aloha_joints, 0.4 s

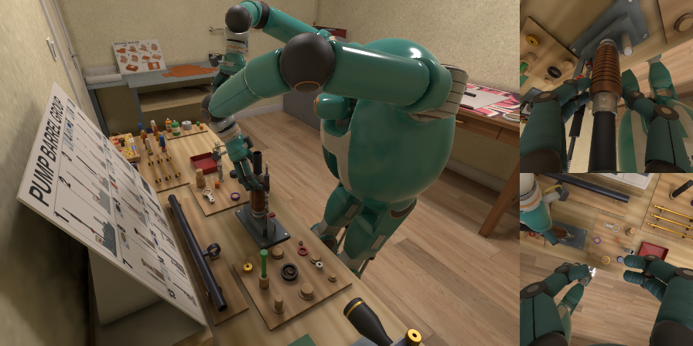R joints 114 66 -80 113 -76 77 -53, 445 -109 334, 21 15 -97, 58 -82 0, 44, tips 0 -31 130, 12 30 130, -12 30 130. L joints 115 34 -112 83 -49 82 -59, 402 90 169, -41 20 -89, -42 -91 -1, 39, tips 0 28 145, 12 -28 146, -12 -28 146. Torso joints 474. Base. Camera 542 733 617, -19 -82 -54, -97 23 -1
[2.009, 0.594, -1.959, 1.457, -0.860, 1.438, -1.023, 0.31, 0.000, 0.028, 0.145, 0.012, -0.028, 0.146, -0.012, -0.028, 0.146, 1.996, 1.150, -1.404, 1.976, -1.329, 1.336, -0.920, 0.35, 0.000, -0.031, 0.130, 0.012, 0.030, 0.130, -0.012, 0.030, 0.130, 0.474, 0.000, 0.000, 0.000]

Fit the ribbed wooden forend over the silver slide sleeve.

[2.009, 0.595, -1.959, 1.461, -0.861, 1.436, -1.022, 0.37, 0.000, 0.031, 0.145, 0.012, -0.032, 0.146, -0.012, -0.032, 0.146, 1.996, 1.149, -1.404, 1.976, -1.329, 1.336, -0.919, 0.35, 0.000, -0.031, 0.130, 0.012, 0.030, 0.131, -0.012, 0.030, 0.131, 0.474, 0.000, 0.000, 0.000]
